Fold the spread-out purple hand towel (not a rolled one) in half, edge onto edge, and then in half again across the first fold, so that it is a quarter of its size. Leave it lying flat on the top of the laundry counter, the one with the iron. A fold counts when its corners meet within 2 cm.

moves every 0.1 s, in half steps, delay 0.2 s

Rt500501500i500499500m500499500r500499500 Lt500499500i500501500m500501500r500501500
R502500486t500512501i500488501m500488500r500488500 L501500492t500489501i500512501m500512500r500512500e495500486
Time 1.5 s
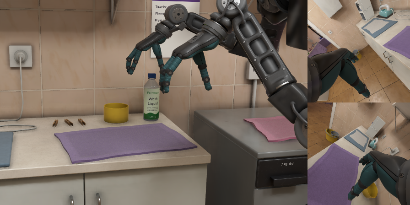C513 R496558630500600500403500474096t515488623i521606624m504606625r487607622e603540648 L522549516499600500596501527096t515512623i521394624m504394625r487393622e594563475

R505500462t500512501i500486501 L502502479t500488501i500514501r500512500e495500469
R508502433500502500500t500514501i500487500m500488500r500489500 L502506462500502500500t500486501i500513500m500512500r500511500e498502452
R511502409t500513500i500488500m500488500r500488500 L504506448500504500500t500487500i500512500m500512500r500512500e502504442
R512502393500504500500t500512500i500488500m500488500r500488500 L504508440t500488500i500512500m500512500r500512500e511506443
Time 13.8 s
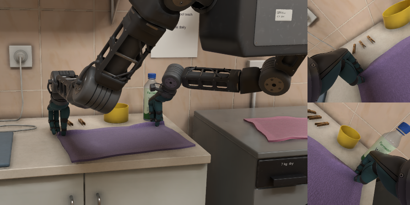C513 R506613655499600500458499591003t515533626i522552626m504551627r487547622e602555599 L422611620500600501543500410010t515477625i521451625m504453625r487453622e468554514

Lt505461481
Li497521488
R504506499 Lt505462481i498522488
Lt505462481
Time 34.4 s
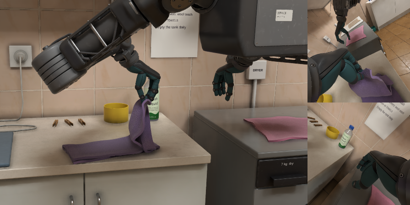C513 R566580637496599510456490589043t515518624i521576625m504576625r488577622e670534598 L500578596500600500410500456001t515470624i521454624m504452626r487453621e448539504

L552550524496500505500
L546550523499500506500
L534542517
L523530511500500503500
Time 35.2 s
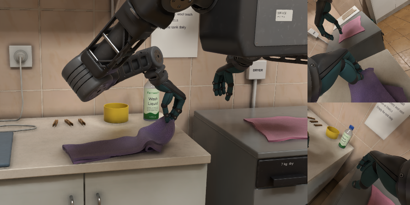C513 R566580637496599510456490589043t515518624i521576625m504576625r488577622e670534598 L519594606491599496411490456001t515470624i521454624m504452626r487453621e461546519

hold
R500502480499500498500t500494500i500506500m500506500r500505500
R500504456496500498500t500482500i500517500m500518500r500517500
R495508427493500497500t500477500i500525500m500524500r500523500e496514488
R489514412493500497500t500481500m500519500r500519499e487528482
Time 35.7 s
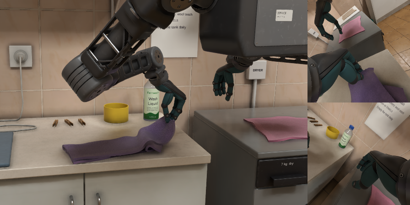C513 R566580634497600509456491589051t515514624i521580625m504580626r488580622e670535597 L519594606491599496411490456001t515470624i521454624m504452626r487453621e461546519

R481516405493500497500i500508499e477544475
R476518404493500497500e469552471
R470520406493500497500e461556466
R466522408e456558463
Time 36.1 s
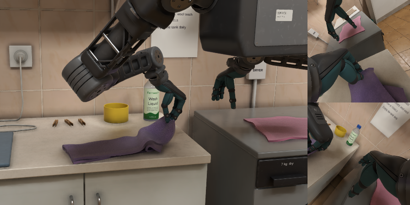C513 R564583617498600505456495590095t515492624i521602625m504602626r488602621e668540593 L519595606491599496411490456001t515470624i521454624m504452626r487453621e461546519

R462524409e451558459
R457526413e447554457
R451526417e440552454
R444528422e434548456
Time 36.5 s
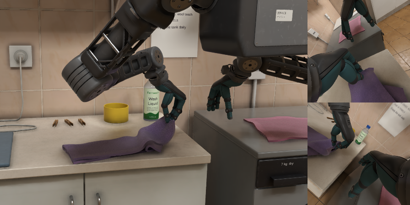C513 R557587597499600502456498590095t515492624i521602625m504602626r488603621e659552585 L519595605491599496411490456001t515470624i521454624m504452626r487453621e461546519

R438530434e428544461
R430528447e423538464
R428524461e425530470
R430522471e429522477
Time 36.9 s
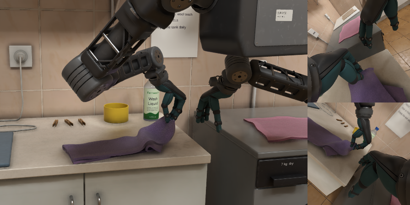C513 R546593580500600502456498590095t515492624i521602625m504602626r488603621e645563576 L519595605491599496411490456001t515470624i521454624m504452626r487453621e461546519

R432522477e432516480
R432522477e432512480
R430520478e433508482
R433518479e436506482
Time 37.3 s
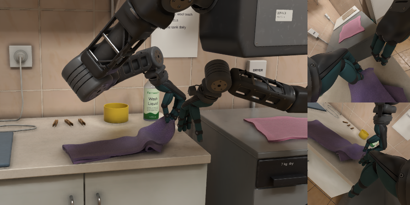C513 R530599573500600502456498590095t515492624i521602625m504602626r488603621e629568570 L519594606491599496411490456001t515470624i521454624m504452626r487453621e461546519

R447514484e448504486
R463510490e463502490
R482504496e482500496
R494500499e494498499
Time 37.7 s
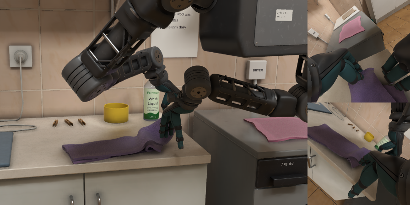C513 R517603568500600502456498590095t515492624i521602625m504602626r488603621e616570566 L519595605491599496411490456001t515470624i521454624m504452626r487453621e461546519

hold
R500500500500502500500
hold
hold
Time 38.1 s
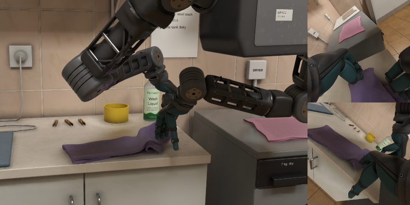C513 R514603568499600502456498590095t515492624i521602625m504602626r488603621e614569566 L519594606491599496411490456001t515470624i521454624m504452626r487453621e461546519

R501502502
R503510500
R503520500
R503528500
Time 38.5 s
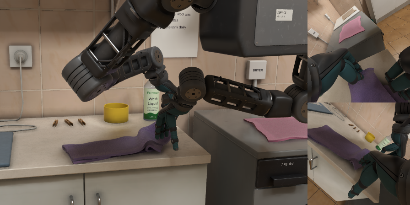C513 R514603568499600502456498590095t515492624i521602625m504602626r488603621e613569565 L519594605491599496411490456001t515470624i521454624m504452626r487453621e461546519

R504530502
R504530502
R504530502
R503524500498500501500
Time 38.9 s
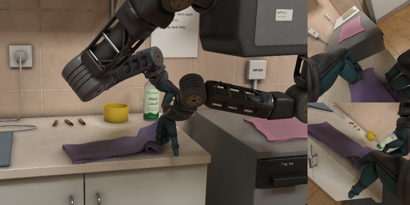C513 R515608568500600502456498590095t515492624i521602625m504602626r488603621e615570565 L519594605491599496411490456001t515470624i521454624m504452626r487453621e461546519

R501518502
R501512502
hold
hold
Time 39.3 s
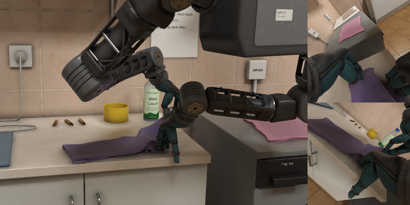C513 R515613568499600501456498590096t515492624i521602625m504603626r488603621e616570565 L519594605491599496411490456001t515470624i521454624m504452626r487453621e461546519

hold
Rm500499499
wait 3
Rm500499501
R506504501
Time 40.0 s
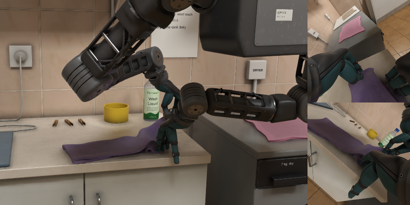C513 R515614568498600502456497590095t515492624i521602625m504602625r488603621e617570565 L519594605491599496411490456001t515470624i521454624m504452626r487453621e461546519

R512502506
R521504509
R529504516499500498500i499497501
R536502519m500501500
R540502521i499495501
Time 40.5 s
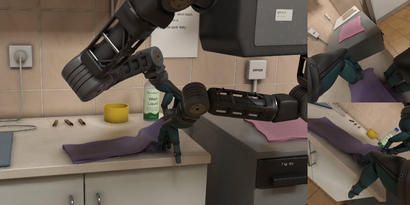C513 R517614569498600502456498590095t515492624i522603625m504601625r488603621e619570565 L519594605491599496411490456001t515470624i521454624m504452626r487453621e461546519

R541504520
R541504520i499496501
R542504521i499496501
R544504523i499495502
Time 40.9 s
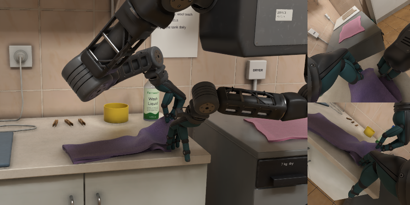C513 R525614574498600502456498590094t515492624i521601625m504602625r488603621e627569568 L519594606491599496411490456001t515470624i521454624m504452626r487453621e461546519

R541504522
R538504522i499495501
R532504521i499496501
R527504520i499498500
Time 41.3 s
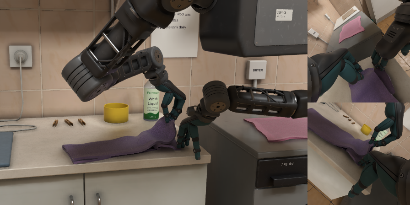C513 R533613578498600502456497590094t515492624i521599626m504602625r488603621e635567571 L519594606491599496411490456001t515470624i521454624m504452626r487453621e461546519

R520506515i499499500 L500500500
Ri499500500
Ri499503499
Ri499504499
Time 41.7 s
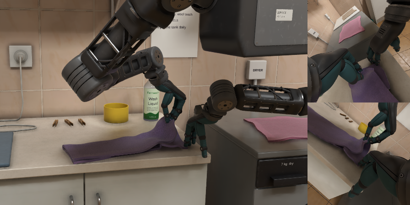C513 R538613583498600502456497590092t515492624i521596627m504602625r488603621e641565573 L519594606491599496411490456001t515470624i521454624m504452626r487453621e461546519

Ri499505499
R507504503i499505499
R513504508i500504499
R518502514i500503499
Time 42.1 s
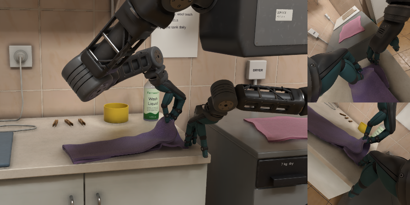C513 R538613583498600502456497590094t515492624i520599626m504602625r488603621e641565573 L519594606491599496411490456001t515470624i521454624m504452626r487453621e461546519

R520502518
R521504519
R521502519
R518502519i500499500
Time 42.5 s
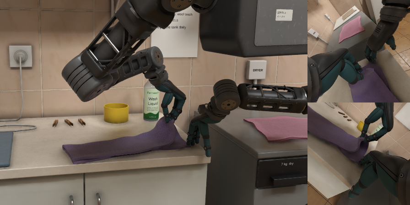C513 R542614585499600502456498590096t515492624i520604625m504602625r488603621e644563574 L519594606491599496411490456001t515470624i521454624m504452626r487453621e461546519

R514504517
R510504510
R506504505
R503504500
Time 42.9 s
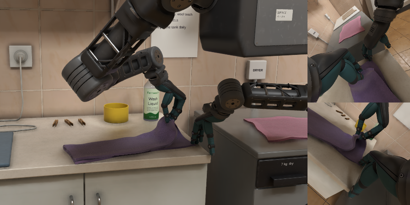C513 R545614589498600502456498590095t515492624i521601626m504602625r488603621e648561576 L519594606491599496411490456001t515470624i521454624m504452626r487453621e461546519

Ri500502499
Ri500503499
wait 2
R503494498i500503498 L501500502
R509482499i499503498 L502502503
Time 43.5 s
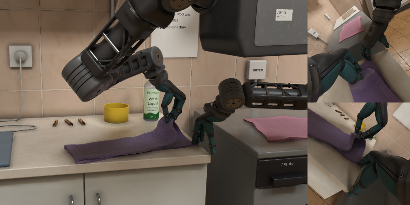C513 R545613590498600502456497590095t515492624i521601626m504602625r488603621e648561576 L519594606491599496411490456001t515470624i521454624m504452626r487453621e461546519

R518466502i499503498 L506506505
R530456511i500503499 L512510506502500499500
R548452529i501502499 L520524510502500496500
R561456545e561452537 L527536513
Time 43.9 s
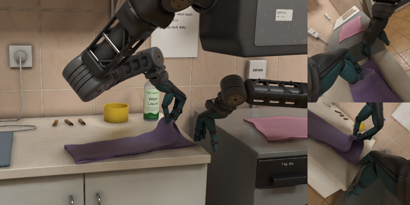C513 R548608590499600501456498590094t515492624i520600626m504602625r488603621e652559577 L520595606491600496411490456001t515470624i521454624m504452626r487453621e462547520

R562460552 L529540513500500497500
R552462556i500504499 L523538511500500497500
R538466556 L515538507
R528472556 L511534505
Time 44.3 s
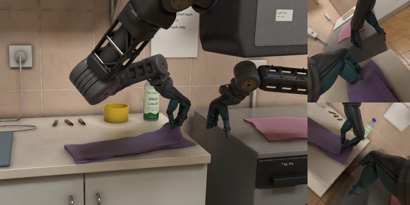C513 R559600599499600502456498590093t515492624i521598627m504602625r488603621e662551583 L524602609493600497410492456001t515469624i521454624m504452626r487453621e466549522

R519478550 L509526506
R511486536 L504518502t505460481
R504492519 L502510499t504470488i499511494m501503496r500493501
Lt501494498i500489501m500484501r499485501
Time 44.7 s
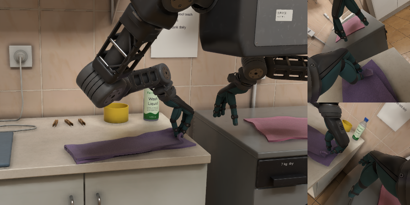C513 R566594610499600501456498590095t515492624i521602625m504602625r488603621e669542590 L527608610494600497410493456001t515469624i521454624m504453625r487453621e470551523

R500500500 Lt500513501i501474501m500471502r498471502
L500502500t501518501i503476500m500476500r500479500
Li502480499m500485498r502489499
Lt500506501i501492500m500494499r502496499
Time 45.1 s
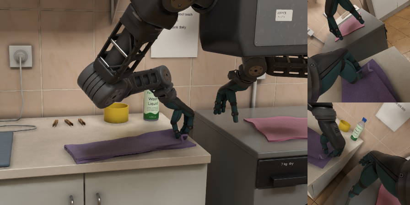C513 R566593613499600501456498590095t515492624i521602625m504602625r488603621e669541591 L527610610494600497410493456014t515468623i519441626m504437626r486436623e470551523

Lt500501500i500498500m500498500
L500498500t500499500m500501500
L500490500m500501500
L500482500
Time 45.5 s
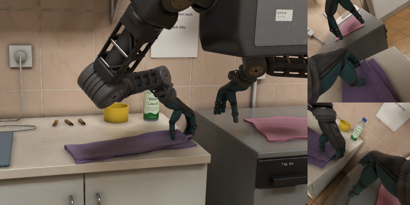C513 R566593613499600501456498590095t515492624i521602625m504602625r488603621e669541591 L527610610494600497410493456046t515483625i521423625m504422625r488424622e470551523

L500478500
L500480500
L500488500
hold
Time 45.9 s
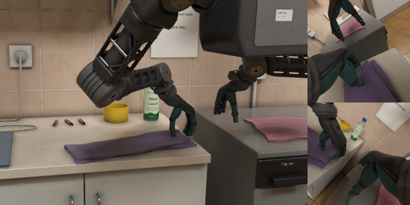C513 R566593613499600501456498590095t515492624i521602625m504602625r488603621e669541591 L527607610494600497410493456044t515483624i521423625m504423625r488423622e469551523

hold
hold
L507500495502500499500
L515500490502500496500
L524506483504500492500
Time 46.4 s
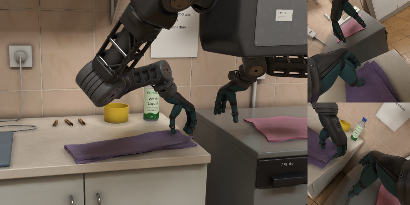C513 R566593613499600501456498590095t515492624i521602625m504602625r488603621e669541591 L528605610494600497410494456044t515483624i521423625m504423625r488423622e469550523

L529510479505500489500
L523516481504500492500
L513520488
L505518494
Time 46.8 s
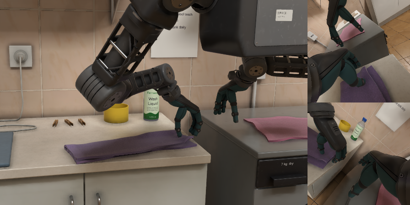C513 R566593613499600501456498590095t515492624i521602625m504602625r488603621e669541591 L533607606500600500410500456044t515483624i521423625m504423625r488423622e470553519

L503514498
hold
L500502500
Lt500495500i500504500m500504500r500506500
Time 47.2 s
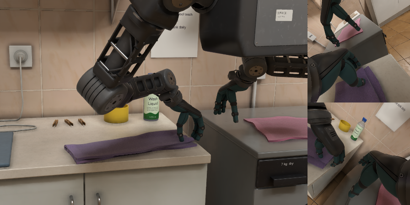C513 R566593613499600501456498590095t515492624i521602625m504602625r488603621e669541591 L534610606500600501410500456044t515483624i521423625m504423625r488423622e470554518

hold
Li500504500m500504500r500506500
Lt500496500i500504500m500504500r500506500
Lt500496500i500504500m500504500r500506500
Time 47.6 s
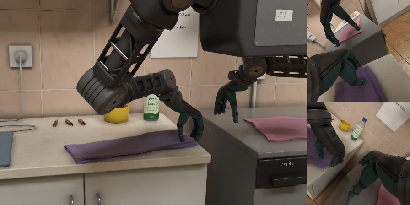C513 R566593613499600501456498590095t515492624i521602625m504602625r488603621e669541591 L534610606500600500410500456037t515479624i521427625m504427625r488429622e470554518

Lt500495500i500504500m500504500r500506500
Lt500495500i500504500m500504500r500506500
Lt500495500i500504500m500504500r500506500
Lt500494500i500504500m500504500r500506499
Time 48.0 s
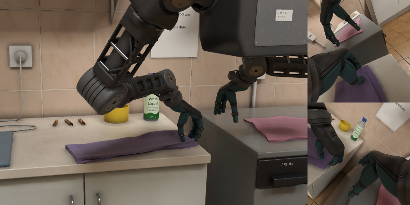C513 R566593613499600501456498590095t515492624i521602625m504602625r488603621e669541591 L534610606500600500410500456030t515476625i521432625m504432625r488436622e470554518

Lt500494499i500504500m500504500r500506499
Lt500494499i500504500m500504500r500506500
Lt500494500i500505500m500504500
Li500505500m500504500r500505500
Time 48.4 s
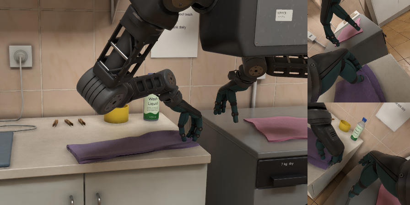C513 R566593613499600501456498590095t515492624i521602625m504602625r488603621e669541591 L534610606500600501410500456019t515471624i521437625m504437625r488443621e470554518

Lt501495500i500505500m500504500r500506500
Lt501493499i500505500m500505500r500506500
Lt500493499i500505500m500505500
Lt500493500i500506500m500505500
